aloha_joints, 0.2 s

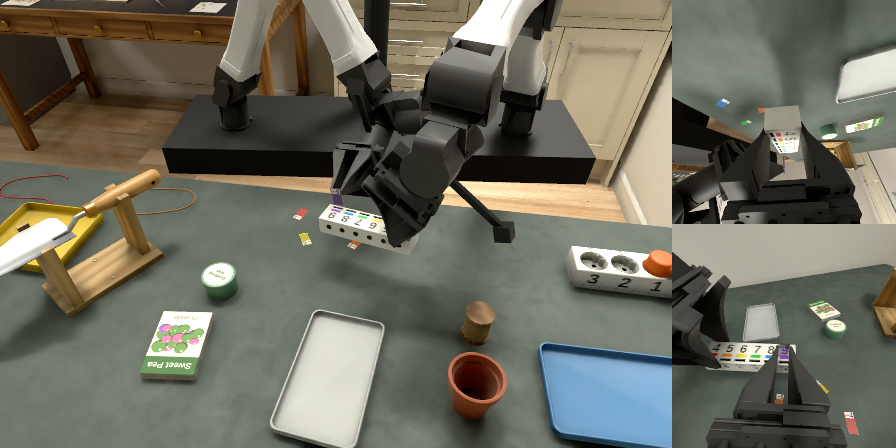R joints 63 26 120 13 157 -103, 381 -49 134, 88 -29 -37, -37 -92 -16, 14. L joints 27 41 67 68 58 -85, 446 47 102, -18 -50 -85, 93 -38 3, 40. Camera 974 0 580, -75 -7 -66, -8 100 -2
[0.466, 0.709, 1.172, 1.182, 1.015, -1.479, 0.53, 1.104, 0.460, 2.091, 0.229, 2.734, -1.793, 0.19]

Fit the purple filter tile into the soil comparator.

[0.466, 0.709, 1.172, 1.182, 1.015, -1.479, 0.39, 1.109, 0.458, 2.124, 0.154, 2.743, -1.773, 0.17]
